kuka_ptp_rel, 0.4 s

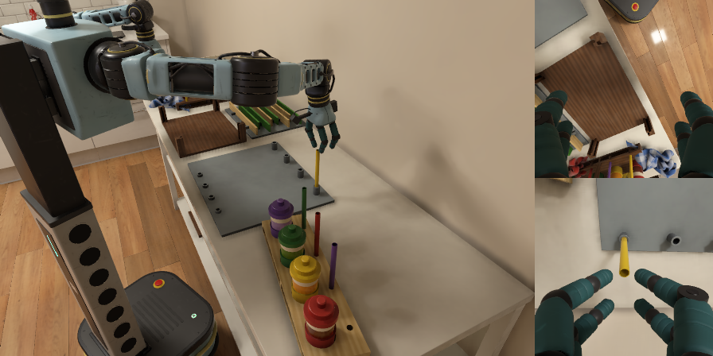R joints 91 69 -104 87 86 -71 -48, 514 -431 187, 13 -5 -99, 38 92 0, 21, tips 18 -19 131, 19 19 131, -19 19 131, -19 -19 131. L joints 84 65 -77 126 -90 98 -172, 395 233 297, 4 3 -100, -62 78 0, 112, tips 19 66 131, 19 -66 131, -19 -66 131, -19 66 131. Torso joints 753. Base. Camera -285 -974 707, 60 58 -55, 68 -73 -5

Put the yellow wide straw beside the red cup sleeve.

R: PTP_REL {A1 -2.18, A2 -0.79, A3 -0.25, A4 -1.12, A5 -0.44, A6 2.32, A7 0.05}
R: GRIP(20.9)
L: PTP_REL {A1 0.00, A2 0.05, A3 0.01, A4 0.07, A5 0.01, A6 -0.01, A7 0.02}
